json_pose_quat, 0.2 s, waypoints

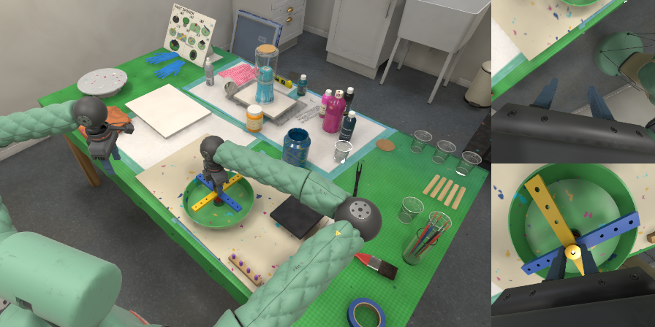R 672 4 128, 0 0 -100, -59 -81 0, 27. L 497 281 317, 0 -1 -100, -92 -39 0, 57. Base. Camera 8 -401 1061, 64 28 -72, 40 -92 0
{"right": {"position": [0.672, 0.004, 0.128], "rotation": [0.001, 0.950, -0.311, 0.001], "gripper": 0.027}, "left": {"position": [0.497, 0.281, 0.317], "rotation": [0.002, 0.834, -0.551, 0.002], "gripper": 0.057}, "base": [0.000, 0.000, 0.000]}

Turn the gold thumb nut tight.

{"right": {"rotation": [-0.002, 0.790, -0.613, 0.003], "gripper": 0.037}, "left": {"position": [0.498, 0.281, 0.317], "rotation": [0.000, 0.837, -0.548, 0.001]}}
